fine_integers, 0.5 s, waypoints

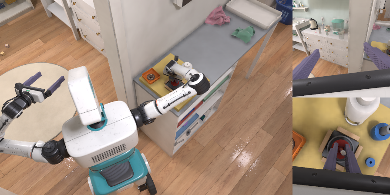R 329 -578 90, 22 -26 -94, -77 -63 0, 19. L 373 133 477, 70 -65 -29, -66 -75 9, 128. Base. Camera -515 -32 1413, 51 -20 -84, -41 -91 -4
32858,-57773,9002,26712,-12671,4797,1867,37331,13284,47719,20739,-7039,14803,12800,0,0,0

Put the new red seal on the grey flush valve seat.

32859,-57673,7276,26646,-12753,4762,4767,37324,13298,47720,20733,-7043,14805,12800,2,13,1
